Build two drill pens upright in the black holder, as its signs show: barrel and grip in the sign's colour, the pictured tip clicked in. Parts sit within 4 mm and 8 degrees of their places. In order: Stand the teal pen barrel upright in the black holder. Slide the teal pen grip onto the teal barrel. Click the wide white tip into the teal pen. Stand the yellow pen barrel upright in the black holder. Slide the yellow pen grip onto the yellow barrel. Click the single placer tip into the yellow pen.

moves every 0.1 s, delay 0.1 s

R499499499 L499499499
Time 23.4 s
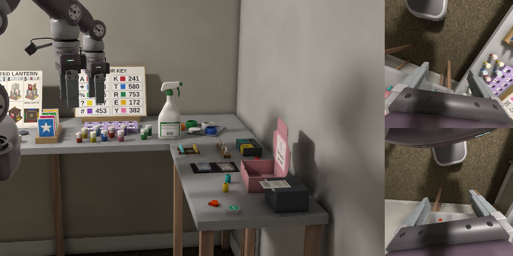C516 R418573570499600500460499592094e386482520 L419591663500600500459500591094e375493627

B502502497
B508506489
R500500500 B517513477
B527519465
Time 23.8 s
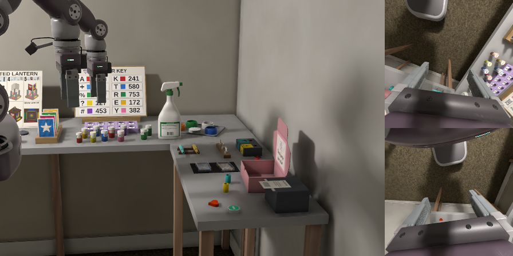C516 R419573570500600501462499592094e386482521 L422591664501600500461500592094e377493628

B535524455
B542529446
B547533439
B552535433
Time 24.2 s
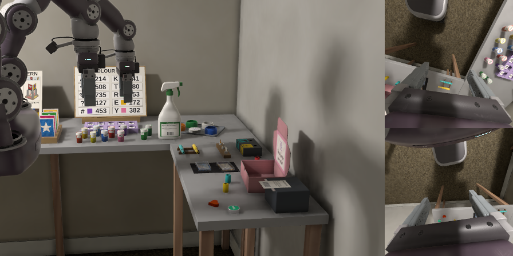C516 R432573577500600501475499597094e391482531 L447591669500600500475500597094e395493639

B555537428
B557538426
B557538427
B556537429
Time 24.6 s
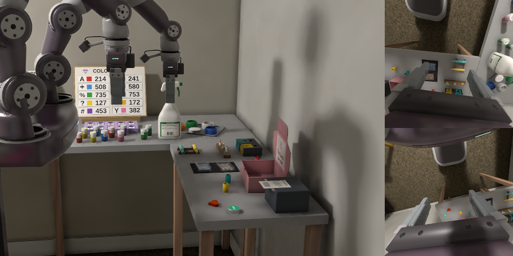C516 R451573583500600500496499600094e401482546 L486591669500600500496500600094e428493650

B552535432
B547532438
B542528446
B535524455
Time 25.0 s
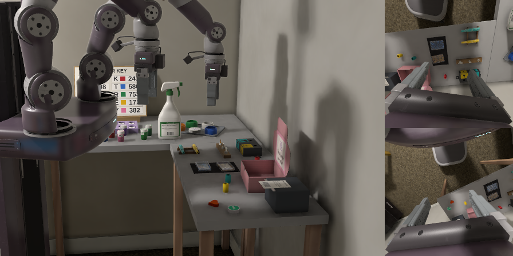C516 R470573584499600501516500599094e414482558 L521591662500600500515500599094e461493655

B527519464
B518513475
B509507488
hold
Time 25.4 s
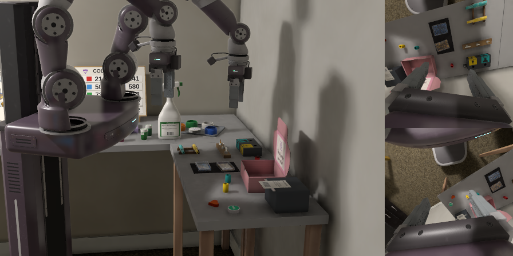C516 R480573583499600501525500597094e422482563 L537591656500600500524500597094e479493654

L498498499
hold
hold
R501500499 L500501500500500500460
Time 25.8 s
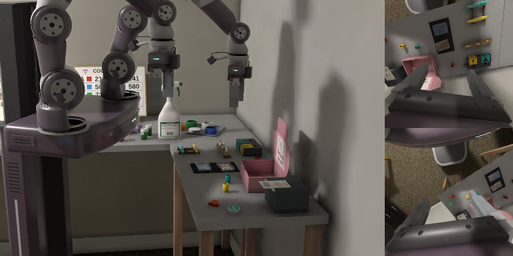C516 R479573583500600501525499597094e423482564 L537591656500600500524500597094e480493654

R498499495502503500500 L495503501501503501460
R496499488504506501500 L490506503503506503460
R494499478507510502500 L483511505506510505481
R494499471509514502500 L479516507508513506500
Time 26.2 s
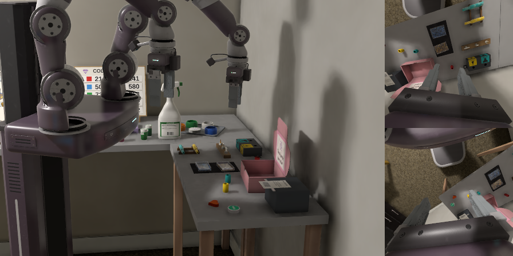C516 R479573580499600505531496595094e422482563 L534593657497600503530498595035e481494654

R494499466509516501500e493497497 L477518508509514507500
R493500463508517501500e496497498 L476518509509515507500
R494499460506518500500e498497499 L476518509508515507500e503503497
R494499458503519500500e499499499 L477518509508515508500e504509494
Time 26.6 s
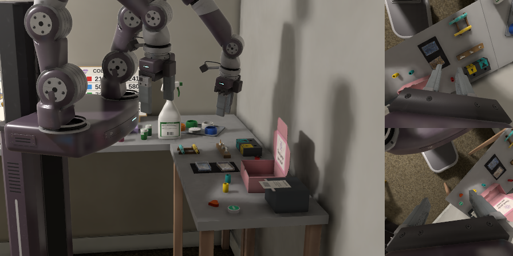C516 R477573565499598519552484584094e419481562 L525602660489598517550491586035e483495652

R493499456500520500500 L477518509509515508500e506509493
R493500456497520501500 L477518509509515507500
R493500456493519502500 L477517509509515507500
R493500458491517503500 L477517509509515507500
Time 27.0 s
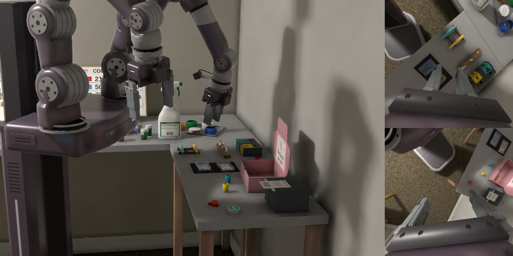C516 R475573547505598519574484565094e419481561 L515610664484593532569488571035e485498650

R494500459490516504500 L478517509509515507500
R494500462490516505500 L478518509509515507500
R495499471491512504500 L478518509508515508500
R496499481493508503500 L478517509508515508500
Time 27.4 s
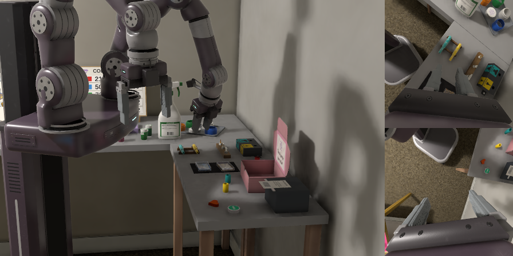C516 R473573529502600504589496546094e422481559 L505619668482585549586489550035e489505644

R497499490496504502500 L479517509508515507500
L480518509508514507500
L481517509508513506500
L483515508507513506500
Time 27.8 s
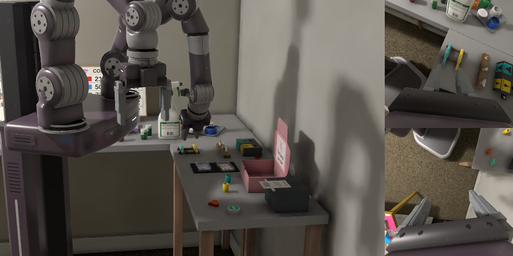C516 R472573527500600501590500543094e423481558 L497626671484578561595494532035e492512640

L487512507506511505500
Re500501500 L492509506504507503500e508515491
L496506504502504502500
L498504503502503502500
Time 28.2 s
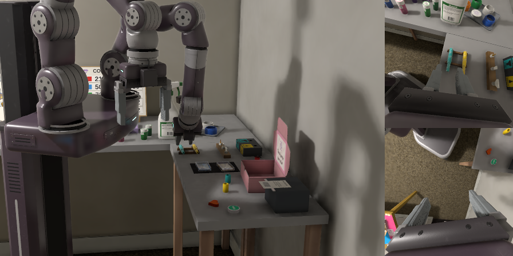C516 R472573527500600501590500543094e423481558 L492631674489572569598499518035e496521635

L499502502
L499501501500501500500
hold
hold
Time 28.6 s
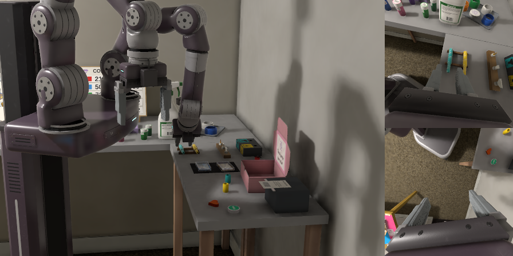C516 R472573527500600501590500543094e423481558 L492632674489571570599499516035e496522634

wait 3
L499499500
R499499501
hold
hold
R499499500
hold
L499503502
L499507505
L499514508
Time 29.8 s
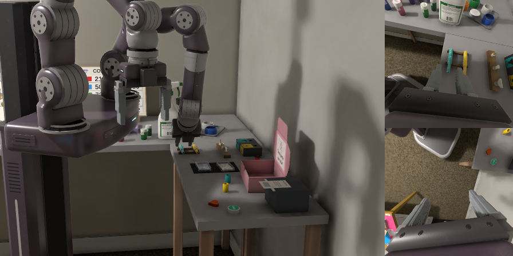C516 R472573527500600501590500543094e423481559 L492633675489571569599499516035e497523635

L500518510
L499517509
L499513507
L499509505
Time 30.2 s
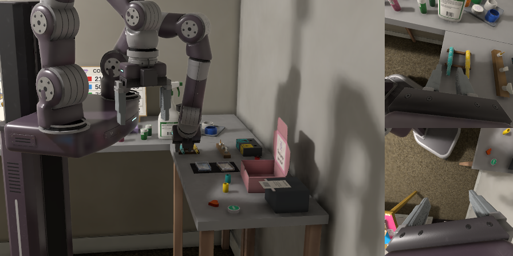C516 R472573527500600501590500543094e423481559 L492640679489571570599500516035e500530637

L499505504
L499502502
hold
L499500500
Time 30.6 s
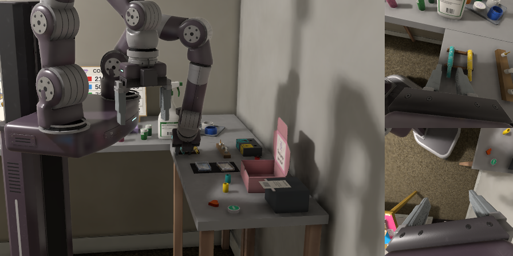C516 R472573527500600501590500543094e423481559 L492642680489571569599499516035e501532638

hold
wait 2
L500499500501500500465
hold
hold
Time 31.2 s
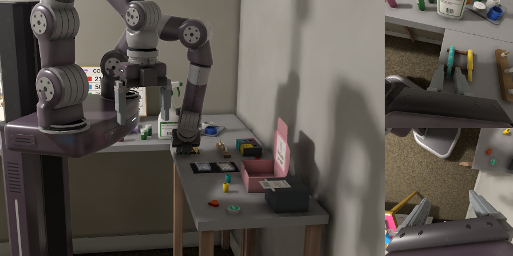C516 R472573527500600501590500543094e423481559 L492642680489571570599499516011e501532638

hold
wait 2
L499497500
L499491500499500499500
L502485501499497496500
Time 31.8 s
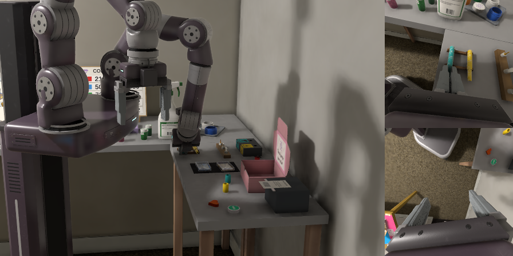C516 R472573527500600501590500543094e423481559 L492641680490571570599499516008e500531638

L506479503498491491500
L511478504497488488500
L515479506496487486500
L519482508497487486500
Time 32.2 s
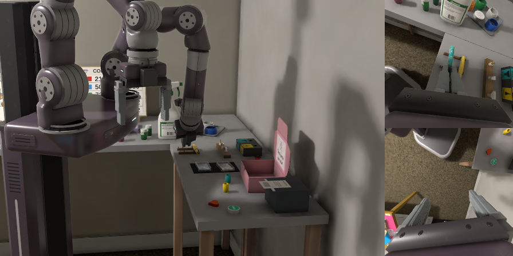C516 R472573527500600501590500543094e423481559 L495633681491575566595487528008e497522642

L522485509497486486500
L523489510497486486500
L524491511496487486500
L523492511496487486500
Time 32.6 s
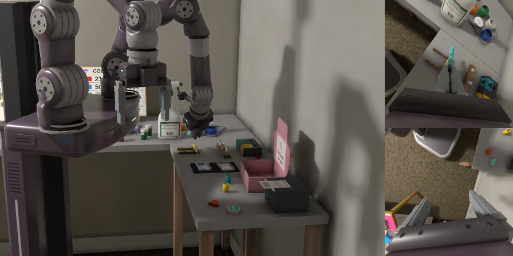C516 R472573527500600501590500543094e423481559 L505627685494579560582470548008e493515650

L523492511497487486500
L523492511497487486500
L523493510497487485500
L522492510496487485500
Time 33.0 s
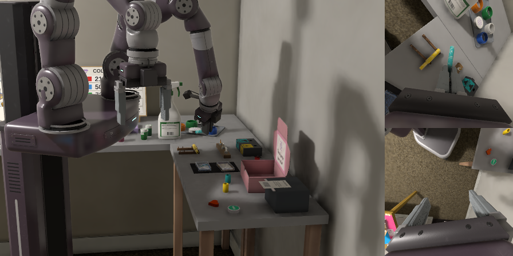C516 R472573527500600501590500543094e423481559 L516624691500583555561456566008e491511657

L521492510496487486500
L521492510497487486500
L521492510497487486500
L520492510496487486500
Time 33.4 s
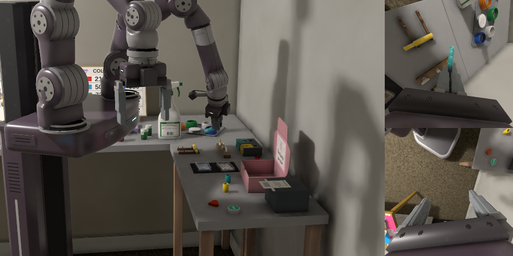C516 R472573527500600501590500543094e423481559 L524621695506585552540450577008e490510660

L519492509496487485500
L518492508497487485500
L518492507497487486500
L518492507496487486500
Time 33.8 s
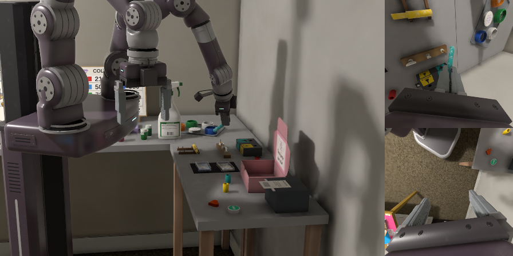C516 R472573527500600501590500543094e423481559 L532618699515585550513448585008e488510662

L517493507496487486500
L517493506497487486500
L516493506497487486500
L515493505496487486500
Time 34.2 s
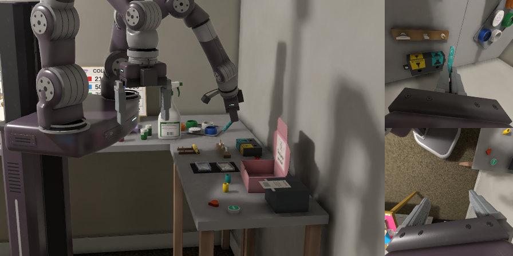C516 R472573527500600501590500543094e423481559 L540616702522584549485453587008e487511664

L514494504496487485500
L514494503497487485500
L514494503497487486500
L514494502496487486500
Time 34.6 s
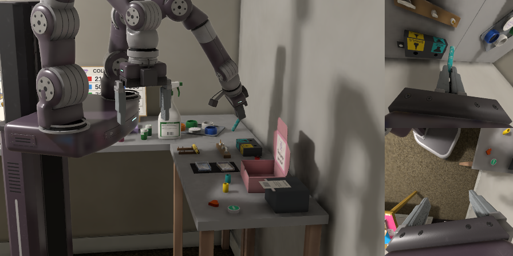C516 R472573527500600501590500543094e423481559 L547613704530581550459463584008e485514664

L513495501496487486500
L512496501497487486500
L512497500497487486500
L511499500496488486500
